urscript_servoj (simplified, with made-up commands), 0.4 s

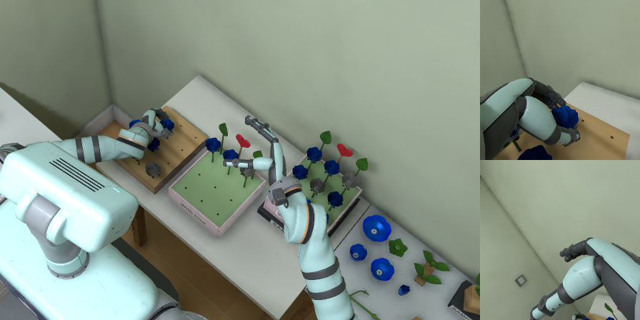R joints 42 59 -14 130 -99 40 -109, 371 -66 591, -24 96 -10, 96 26 12, 81, tips 13 -10 103, 18 89 104, 3 90 105. L joints 16 35 -35 95 5 -72 144, 520 265 115, 58 -30 -75, -50 -86 -5, 38, tips 12 -11 105, 18 -64 105, 3 -60 106. Torso joints 380. Base. Camera -125 -348 1537, 43 23 -87, 63 -77 10
right: servoj([0.7348, 1.0297, -0.2517, 2.2731, -1.7215, 0.6915, -1.9109])
right: rq_move(0)
right: set_thumb([0.013, -0.010, 0.103])
right: set_index([0.018, 0.089, 0.104])
right: set_middle([0.003, 0.090, 0.105])
left: servoj([0.2723, 0.6024, -0.6038, 1.6640, 0.0948, -1.2497, 2.5103])
left: rq_move(135)
left: set_thumb([0.012, -0.011, 0.105])
left: set_index([0.018, -0.064, 0.105])
left: set_middle([0.003, -0.060, 0.106])
set_torso([0.380])
set_base([0.000, 0.000, 0.0000])

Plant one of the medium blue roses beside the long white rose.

left: servoj([0.2719, 0.6066, -0.5956, 1.6779, 0.1082, -1.2601, 2.5023])
left: rq_move(189)
left: set_thumb([0.013, -0.017, 0.104])
left: set_index([0.018, -0.061, 0.105])
left: set_middle([0.003, -0.060, 0.105])
set_base([0.000, 0.000, 0.0001])
